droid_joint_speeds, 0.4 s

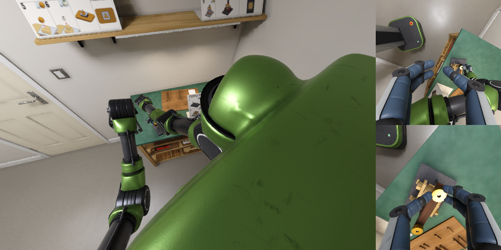R joints 12 41 36 -15 -109 -26, 618 -358 961, 8 2 -100, 97 24 8, 18, tips 0 -19 144, 12 17 146, -12 16 146. L joints -47 32 100 -17 -95 -160, 499 -176 1243, -1 0 -100, 94 -33 -1, 16, tips 0 17 146, 12 -16 146, -12 -16 147. Torso joints 822. Base. Head -54 57. Camera 76 -59 1814, 32 -43 -84, -81 -59 0

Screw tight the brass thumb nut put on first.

[0.13, 0.01, -0.03, 0.87, 0.01, 1.46, 0.97, 0.000, 0.000, 0.000, 0.000, 0.000, 0.000, 0.000, 0.000, 0.000, 0.00, 0.00, 0.00, 0.00, 0.00, 0.00, 0.86, 0.000, 0.000, 0.000, 0.000, 0.000, 0.000, 0.000, 0.000, 0.000, 0.000, 0.000, 0.000, 0.000, 0.00, 0.00]
